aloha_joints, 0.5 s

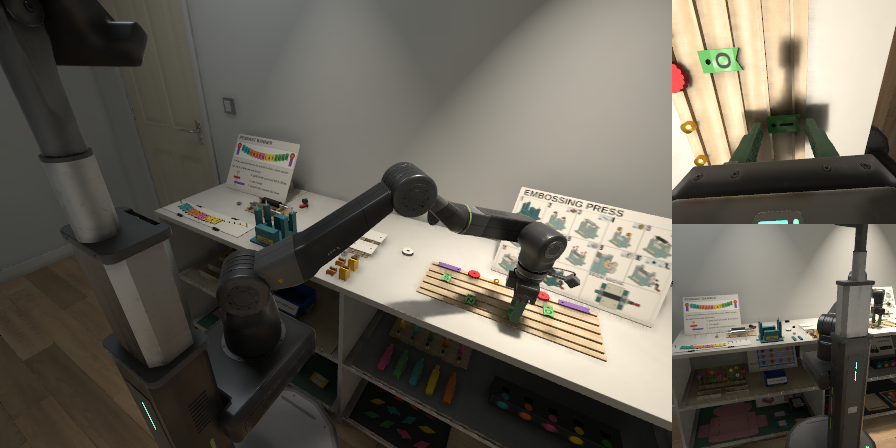R joints 48 67 36 0 77 38, 487 -582 37, 0 0 -100, -100 -5 0, 57. Torso joints 401. Base. Camera -310 -474 654, 75 45 -49, 52 -85 1
[0.846, 1.173, 0.630, -0.001, 1.337, 0.672, 0.52, 0.401, 0.000, 0.000, 0.000]

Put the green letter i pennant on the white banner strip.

[0.846, 1.186, 0.636, -0.002, 1.320, 0.672, 0.15, 0.401, 0.000, 0.000, 0.000]
